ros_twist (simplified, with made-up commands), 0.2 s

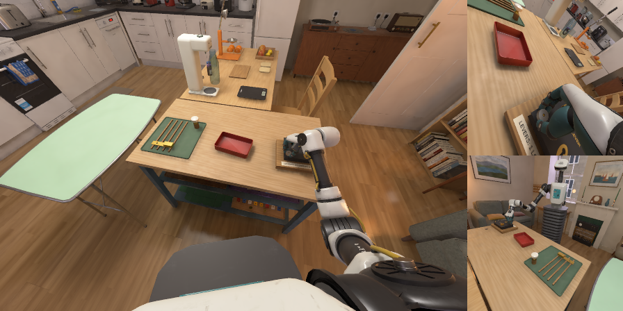R 534 -349 838, 0 -1 -100, 96 27 0, 18, tips 14 29 124, 24 62 126, 6 63 125, -10 42 56, -22 42 51. Base. Head -8 49. Camera 90 -15 1425, 61 -8 -78, -13 -99 0

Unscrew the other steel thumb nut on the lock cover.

twist: {linear: {x: -0.002, y: 0.001, z: 0.000}, angular: {x: 0.00, y: -0.02, z: 1.97}}
gripper: {position: 0.004}
thumb: {thumb_x: 0.000, thumb_y: 0.000, thumb_z: 0.000}
index: {index_x: 0.000, index_y: 0.000, index_z: 0.000}
middle: {middle_x: 0.000, middle_y: 0.000, middle_z: 0.000}
ring: {ring_x: 0.000, ring_y: 0.000, ring_z: 0.000}
little: {little_x: 0.000, little_y: 0.000, little_z: 0.000}
cmd_vel: {linear: {x: 0.000, y: 0.000}, angular: {z: 0.00}}
head: {pan: 0.00, tilt: 0.00}
